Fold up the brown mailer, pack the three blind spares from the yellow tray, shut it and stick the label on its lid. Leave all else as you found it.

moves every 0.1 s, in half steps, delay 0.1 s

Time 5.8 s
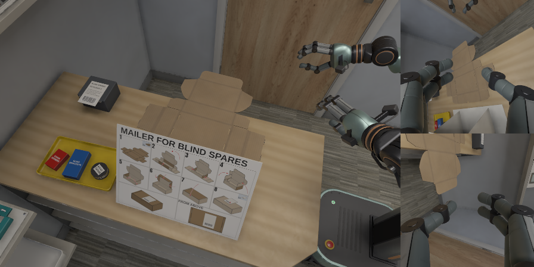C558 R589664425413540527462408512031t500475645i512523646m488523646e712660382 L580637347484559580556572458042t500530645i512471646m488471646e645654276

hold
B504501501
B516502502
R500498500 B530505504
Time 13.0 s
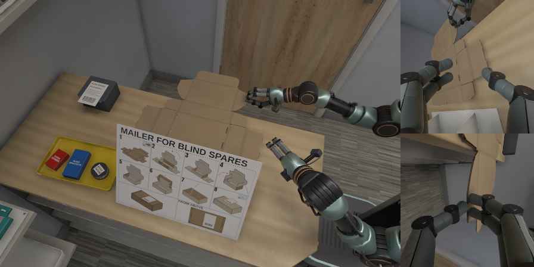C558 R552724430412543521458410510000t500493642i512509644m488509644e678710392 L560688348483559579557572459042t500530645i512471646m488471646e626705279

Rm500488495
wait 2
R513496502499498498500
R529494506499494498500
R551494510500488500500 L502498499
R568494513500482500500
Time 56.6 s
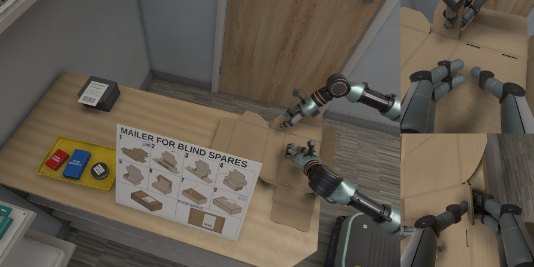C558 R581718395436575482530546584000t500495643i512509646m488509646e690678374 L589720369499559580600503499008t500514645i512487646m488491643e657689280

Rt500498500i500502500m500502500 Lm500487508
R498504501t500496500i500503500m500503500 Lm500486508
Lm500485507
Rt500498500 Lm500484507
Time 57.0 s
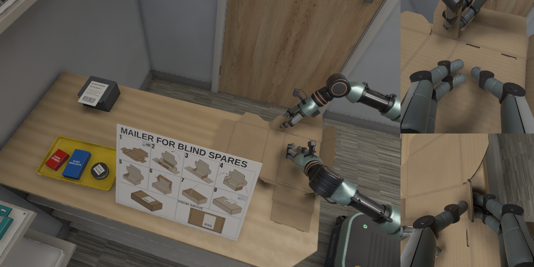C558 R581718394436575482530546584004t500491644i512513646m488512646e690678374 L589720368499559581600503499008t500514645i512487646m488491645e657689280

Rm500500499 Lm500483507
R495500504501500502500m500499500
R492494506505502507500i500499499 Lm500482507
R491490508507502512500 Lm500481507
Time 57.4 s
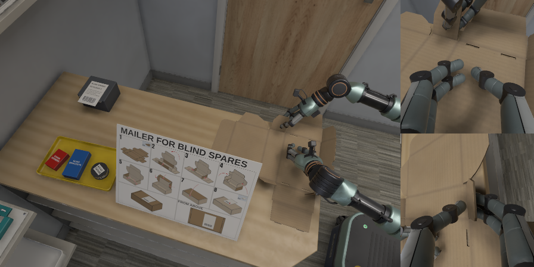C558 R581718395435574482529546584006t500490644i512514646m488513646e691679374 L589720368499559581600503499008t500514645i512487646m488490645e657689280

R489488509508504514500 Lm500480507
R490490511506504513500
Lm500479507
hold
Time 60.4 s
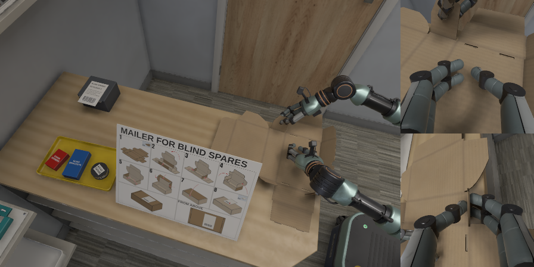C558 R581714396429569488524539589000t500493644i512510645m488509646e694683372 L590720368499559580600503499009t500514645i512487646m488488646e657690280

R522498495518480496500
R524500494520480496500 Lm500473507
R525502493520480496500
R525506493523480497500
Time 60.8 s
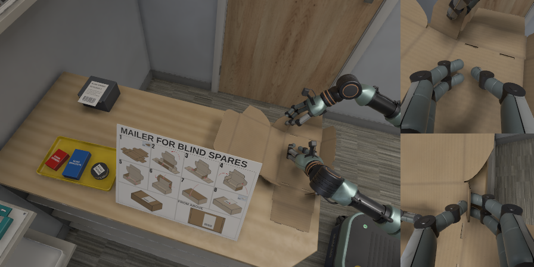C558 R585713394431572489513527595000t500493644i512510646m488508645e696685370 L590720368499559580600503499009t500514645i512487646m488488646e657690280

R524508494523480497500
R523512492522480495500t500507497i500492497m500496499 Lm500472507
R523516492520480496500
R524520494520480496500
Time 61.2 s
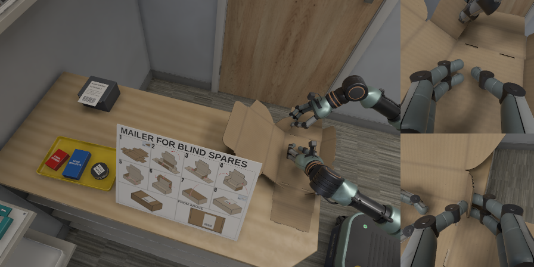C558 R590713392434574492498509600000t500493644i512511646m488507646e699689367 L590720368499559580600503499009t500514645i512487646m488488646e657690280

R524524494515484495500
R519528494511488495500
R517530495507492495500
R515530495505494496500
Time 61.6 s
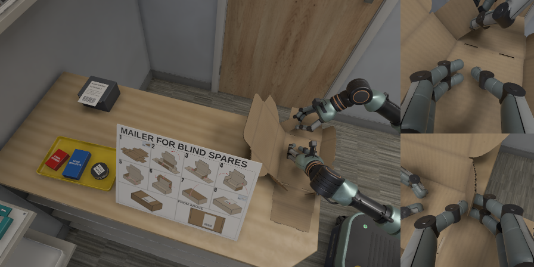C558 R594716391435576493489500599000t500493644i512512646m488507646e702693365 L590720368499559580600503499010t500514645i512487646m488487646e657690280

R508522499503496497500
R498512501
hold
hold
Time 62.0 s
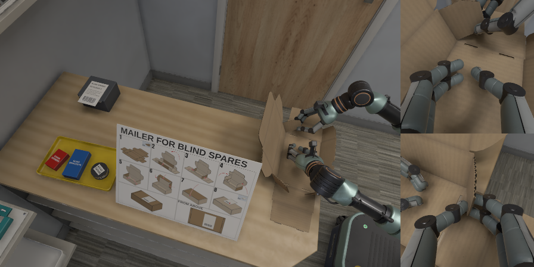C558 R595717391435576494488498599000t500493644i512511646m488508646e703693364 L590720368499559580600503499010t500514645i512487646m488487646e657690280

hold
R493508505488504497500t500513493i500486494m500491496
R490504507476510495500t500518489i500481491m500487493
R487504510470512496500t500518489m500486493
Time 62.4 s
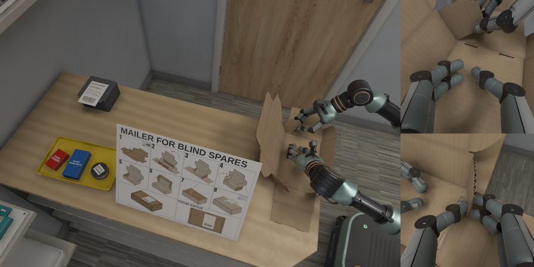C558 R595716391436576490491506599000t500494643i512511646m488507646e702692366 L590720368499559580600503499010t500514645i512487646m488487646e657690280

R486504508472512495500t500518490
R482500510471512493500
R479500511470512491500i500483492
R474498511473510488500 Lm500474507
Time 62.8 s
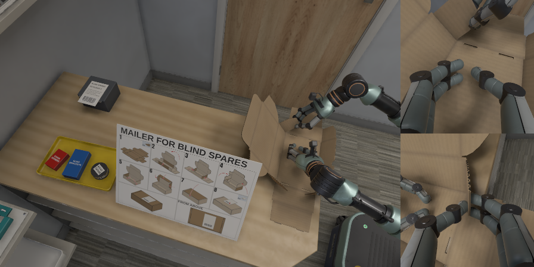C558 R593715392437575481499524597000t500495643i512509645m488508645e700689371 L590720368499559580600503499010t500514645i512487646m488487646e657690280

R473498512476508484500t500512494i500489495m500490496
R477500508t500504498i500496498m500496499
R486504504494502496500t500499500i500501500m500501500
Rt500498500i500502500m500502500 Lm500474507
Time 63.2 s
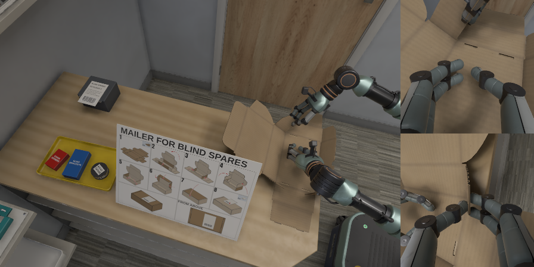C558 R590714394442577473506537593000t500494643i512510646m488508645e694681376 L590720368499559580600503499010t500514645i512487646m488487646e657690280

Rt500497500i500503500m500503500
Rm500503500
Rt500498500i500502499m500502500
Lm500474507
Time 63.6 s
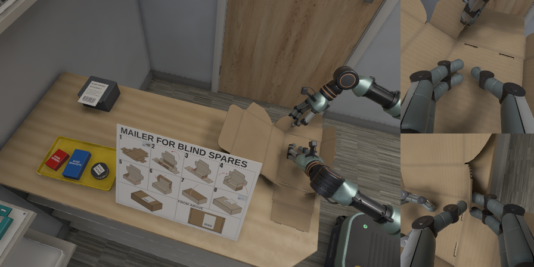C558 R590714394442577473506537593004t500491644i512513646m488511645e694681376 L590720368499559580600503499010t500514645i512487646m488487646e657690280

R493504503
R485504505502498499500
R475502507504494500500i500499500
R470502507504492500500
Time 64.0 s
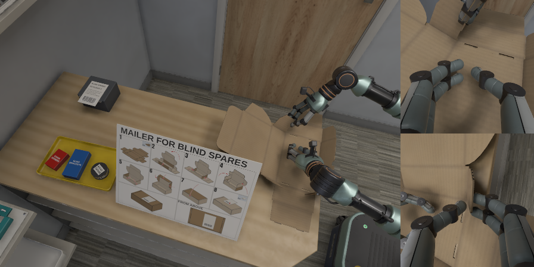C558 R588714394443577473504536593005t500490644i512515645m488512645e692678377 L590720368499559580600503499010t500514645i512487646m488487646e657690280

R469502505504494500500
R469502505504494500500
R472502506504494500500t500496502i500502501m500502501
R480502504500500500500t500499500i500499500m500500501
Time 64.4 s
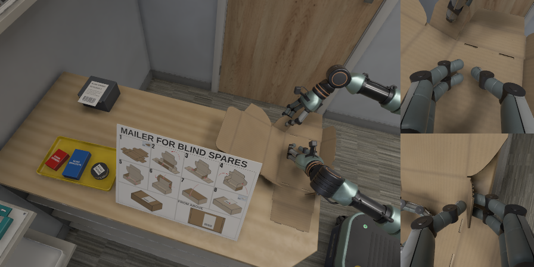C558 R582713395444578473500532595006t500490644i512515646m488512646e687670378 L590720368499559580600503499010t500514645i512487646m488487646e657690280

R491504504495506498500t500505499i500496499m500496499 Lm500475507
R497506503492510497500t500513494i500490496m500490496
R495506504494510496500t500513494i500489496m500490496
R495506502493510494500t500514493i500488495m500488495
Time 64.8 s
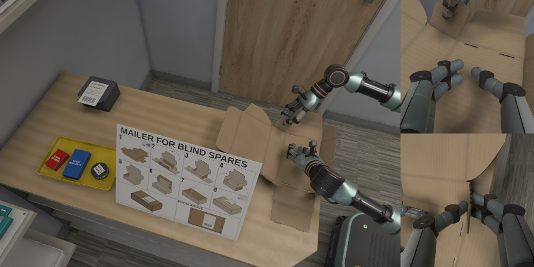C558 R582713395443578473505536593000t500494642i512512645m488509645e687669379 L590720368499559580600503499010t500514645i512487646m488487646e657690280

R495504502493510494500t500514492i500487495m500487494
R496504502495506498500t500515492i500487495m500486494
Ri500487495m500485493
hold
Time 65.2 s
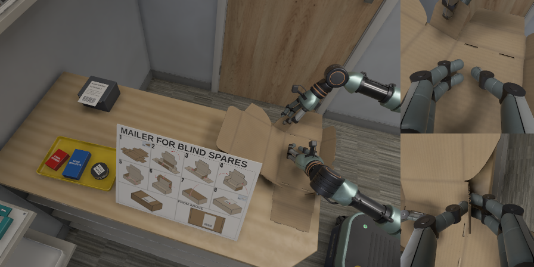C558 R582713395443578473510539591000t500495642i512510645m488509645e687669379 L590720368499559580600503499009t500514645i512487646m488487646e657690280

hold
R504504500502496505500 L503558497
R512502497506494513500 L503560497
R518504496509492516500 L505560496
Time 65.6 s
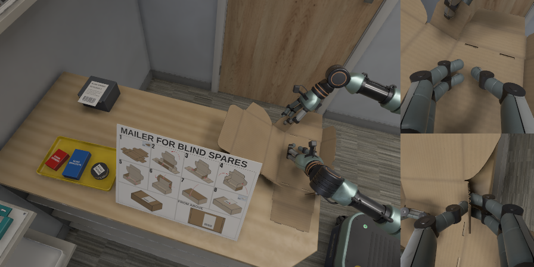C558 R583713395441576474508538592000t500495642i512510645m488509645e688671378 L590720368499559581600503499009t500514645i512487646m488488645e657689280

R520504496514490516500
R522508495515488515500
R521510493516488517500 Lm500473507
R522512495516488517500
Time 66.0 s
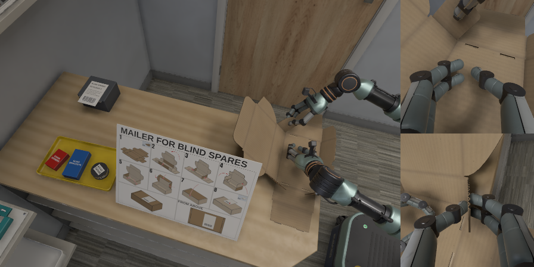C558 R587713393432570477495527596000t500495643i512510644m488509645e697686374 L590720368499559581600503499009t500514645i512487646m488488645e657689280

R522516495517490514500
R520518496518492512500 Lm500473508
R519520494521492513500
R520524496521494513500
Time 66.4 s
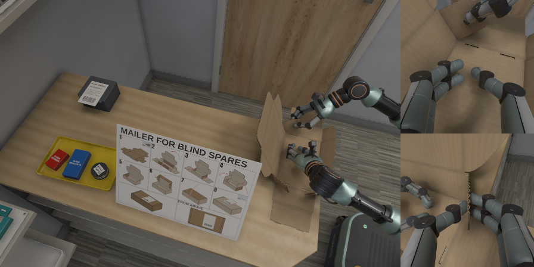C558 R591713392426565482488514598000t500494643i512510644m488509645e703692371 L590720368499559581600503499009t500514645i512487646m488488645e657689280

R518526496519496509500t500517491m500485493 Lm500472508
R516528497516496506500
R514530498511496504500
R510526498504498500500
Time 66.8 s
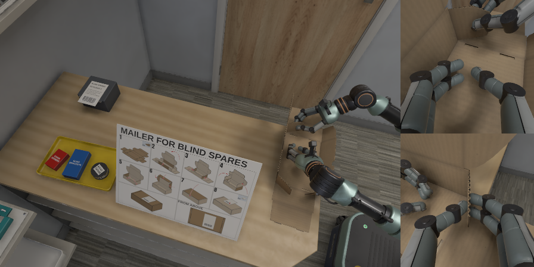C558 R595716390420559488484499599000t500495643i512510644m488509646e711699365 L590720368499559581600503499009t500514645i512487646m488488645e657689280

R503520501
R499516503500500496500
hold
hold
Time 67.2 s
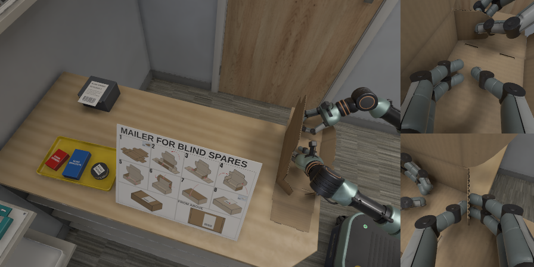C558 R596717390420559488485498599000t500494643i512509644m488509646e712700364 L590720368499559581600503499009t500514645i512487646m488488645e657689280

R497514503t500517490i500489496m500484492 L505514498492496492500
L506468493492490492500t500503500i500498500m500470507
L499434472496494495500
L494416446501502497500t500504500i500496500m500499498
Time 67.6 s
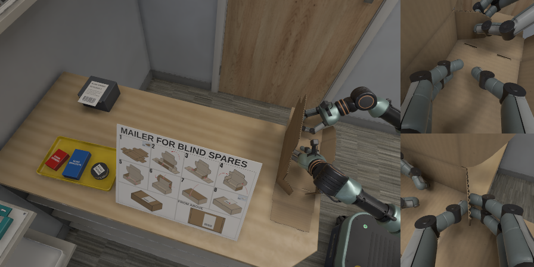C558 R595717391420559488484499599000t500495643i512509644m488509646e712700365 L590714366497562578600501503025t500516645i512486646m488462653e659691280

L492436412501512497500t500504500i500495500m500513496
L488456394502518499500t500505500i500493500m500490498
L486468393500520500500t500506500i500494500m500509496
R501514497 L486474399500518500500
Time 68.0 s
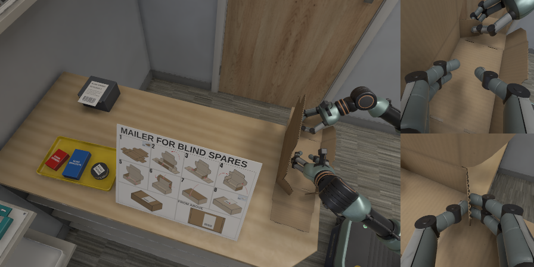C558 R595717391420559488484498599000t500495643i512509644m488509646e712700365 L588704349504561579600500495031t500521645i512480646m488464650e654692271

L486484414500516500500t500507500i500494500m500509496
L488496433499512498500i500495500
Ri500490497m500483491 L487502447499510498500t500507500i500492500m500495500
L487506455500508500500t500504500i500495500m500497500
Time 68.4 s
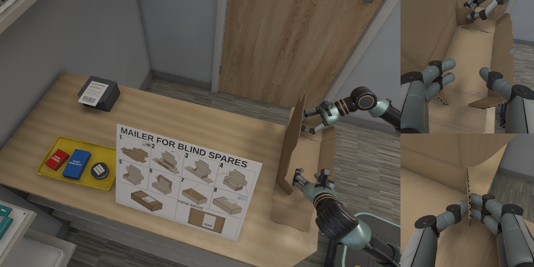C558 R595717391420559488484498599000t500495643i512510644m488509646e712700364 L585701330513562577599500483038t500529645i512473647m488473646e646691255

L487510460500506500500t500508500i500492500m500492500
L488510462500506500500t500504500i500496500m500496500
L488510462500506500500t500508500i500492500m500491500
L488510464500504500500t500504500i500496500m500496500
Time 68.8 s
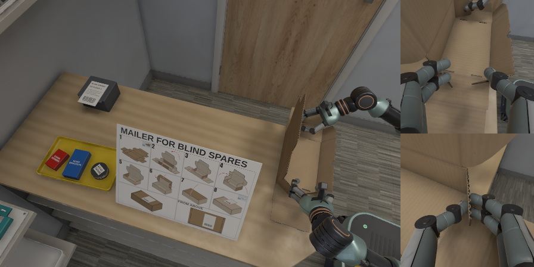C558 R595717391420559488484498599000t500495643i512510645m488509645e712700364 L583703323516562577598500479050t500534645i512467647m488467646e644690250

L490510467500504500500t500509500i500491500m500491500
L493512475500504500500t500504500i500496500m500496500
L494512481500504500500t500509500i500491500m500491500
L495512489t500503500i500496500m500496500
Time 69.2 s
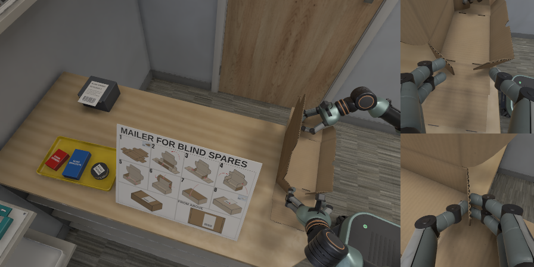C558 R595717391420559488484498599000t500495643i512510645m488509645e712700364 L581705316519562577597500476064t500542645i512460647m488460647e643688246

L497510493501502502500t500509500i500490500m500491500
L498510495501502502500t500503500i500496500m500496500
L500510496500502500500t500509500i500490500m500491500
L499510498500502500500t500503500i500497500m500497500
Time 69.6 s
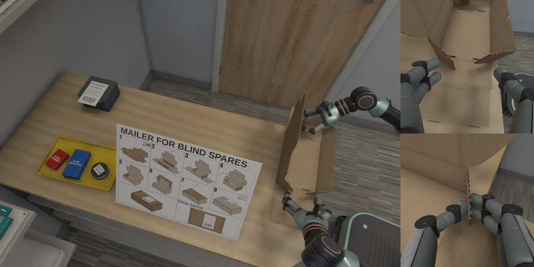C558 R595717391420559488484498599000t500495643i512510645m488509645e712700364 L580708315520561577597501475081t500550645i512451647m488451647e642688245

L500510500501502502500t500510500i500491500m500490500
L501510502t500503500i500498500m500497500
L501510502t500511500i500490500m500490500
L502510504502502499500t500502500i500498500m500498500
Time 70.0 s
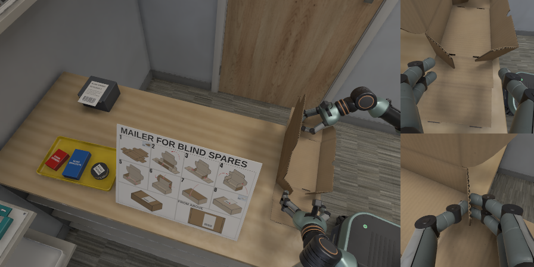C558 R595717391420559488484498599000t500495643i512510645m488509645e712700364 L580710315520561577596501474096t500558646i512444647m488444647e642688245

L502510504503502501500t500509500i500490500m500491500
L502508504t500502500i500498500m500498500
L502510504t500510500i500490500m500490500
Ri500490497m500482491 L502510504501502502500t500502500i500498500m500497500
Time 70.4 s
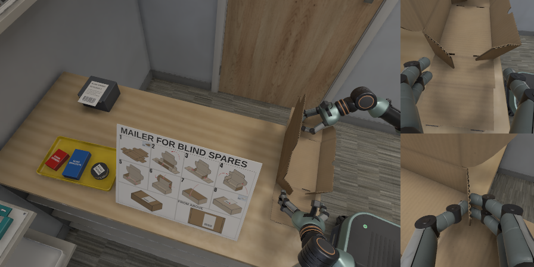C558 R595717391420559488484498599000t500495643i512510645m488509645e712700364 L580712315520560577596502473108t500564646i512438647m488438647e643688245

L502510504t500509499i500490499m500490499
L502508504t500502499i500497499m500498499
L502510505t500508499i500490498m500490498
L502510505500502500500t500502500i500498500m500498500
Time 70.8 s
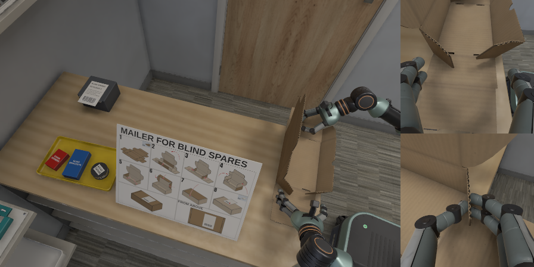C558 R595717391420559488484498599000t500495643i512510645m488509645e712700364 L580714316521560577596503472125t500572645i512429646m488429646e643689246

L501510506503502501500t500508497i500491496m500491496
L500508504t500502500i500499500m500500501
L502510504t500510495i500491495m500491495
L502510504t500502500i500499500m500499500
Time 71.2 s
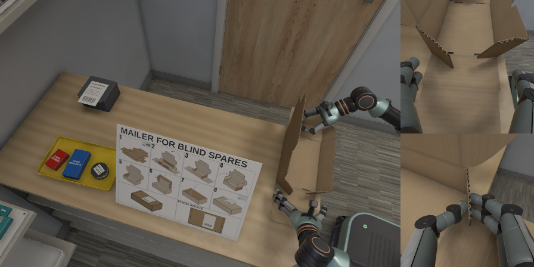C558 R595717391420559488484498599000t500495643i512510645m488509645e712700364 L580716317521559578596504471126t500578643i512422644m488422645e643689247

L502510504501502502500t500509495i500492495m500492495
L502508504t500501500i500499500m500499500
L502508504t500508494i500492494m500491494
L502510504t500500499i500500499m500499499
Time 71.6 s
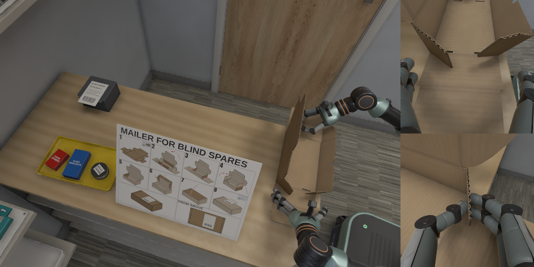C558 R595717391420559488484498599000t500495643i512510645m488509645e712700364 L581718318521559578595505470126t500585640i512417641m488417642e643689248

L502510504501502502500t500508494i500492494m500492494
L502508504t500512490i500486491m500487491
L500504504
hold
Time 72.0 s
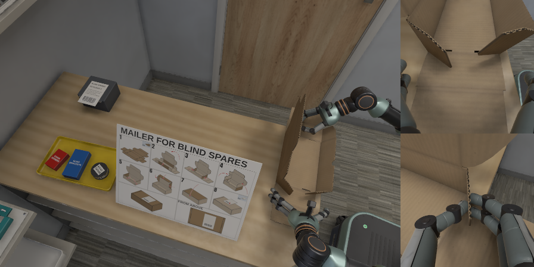C558 R595717391420559488484498599000t500495643i512510645m488509645e712700364 L581720319522559578595505469126t500596631i512404633m488405633e643689249

Rm500481490 Li500497498
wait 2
L502500499
L506500513t500501499m500498499
L512500536503500501500
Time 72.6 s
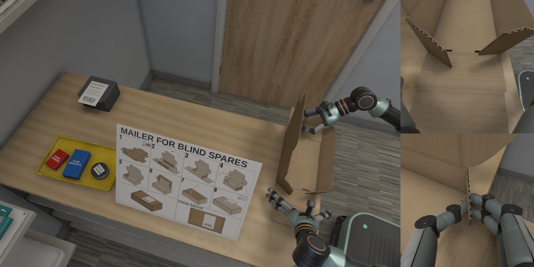C558 R595717391420559488484498599000t500495643i512510645m488509645e712700364 L581721320522559578595505469126t500598629i512402631m488402631e644689249

L517498554503502501500
L519500553501502502500
L516500547t500499501i500501501m500501501
L514498542501500502500t500495504i500504503m500504503
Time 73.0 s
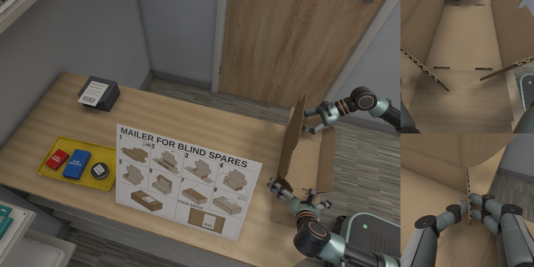C558 R595717391420559488484498599000t500495643i512510645m488509645e712700364 L584721329522558578595507469126t500599628i512401631m488401631e645690254

L509496531i500506503m500505503
L504494518499500498500t500496504
L501492506500500496500t500497503i500498499m500504502
L499492503t500497503m500504502
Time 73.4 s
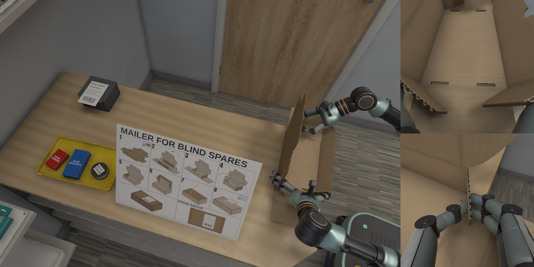C558 R595717391420559488484498599000t500495643i512510645m488509645e712700364 L585720335522558579595506469126t500594632i512406633m488406634e646690259

L496492502501500497500t500501500
L496492500500500496500t500501499m500504503
L495492498500500496500i500499499m500506504
L495494498500500496500m500506504
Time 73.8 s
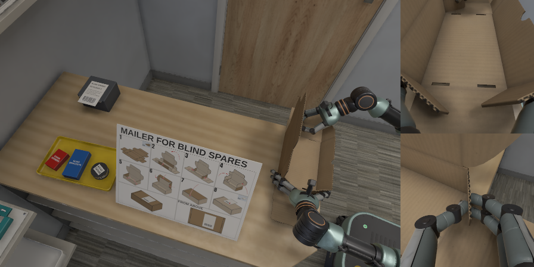C558 R595717391420559488485498599000t500495643i512510645m488509645e712700364 L585718335524557579595504469126t500595632i512402632m488410636e645689259

L495494498500498496500m500506504
L495492498m500505503
L497494497501500497500m500504503
Lm500504503
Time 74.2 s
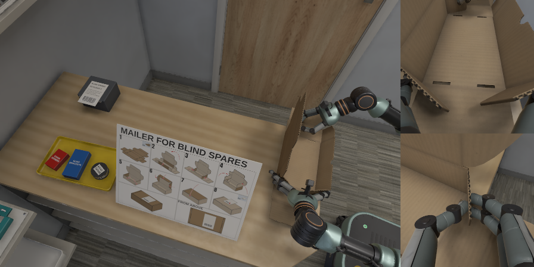C558 R595717391420559488485498599000t500495643i512510645m488509645e712700364 L583717334525556579595502469126t500595632i512401631m488417641e643687259

Lt500498502i500502502m500501501
Lt500490506i500507505m500507503
Lt500483509i500513508m500514505
Lt500482509i500514508m500517506
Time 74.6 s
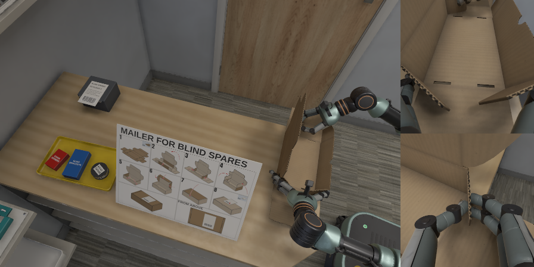C558 R595717391420559488484498599000t500495643i512510645m488509645e712700364 L583717334525555579595501469126t500591635i512405634m488418642e643687259

Lt500485507i500512506m500517506
Lt500488506i500511504m500518506
Lt500487507i500512505m500521507
Rt500516491i500491497m500481489 Lt500488506i500510504m500520507
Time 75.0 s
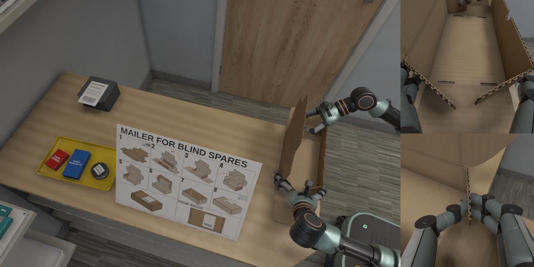C558 R595717391420559488484498599000t500495643i512510645m488509645e712700364 L583717334525556579595501469126t500579642i512423642m488427646e643686259

Lt500481508i500513506m500525505
Lt500479508i500513506m500527504
Lt500478508i500513506m500528504
hold
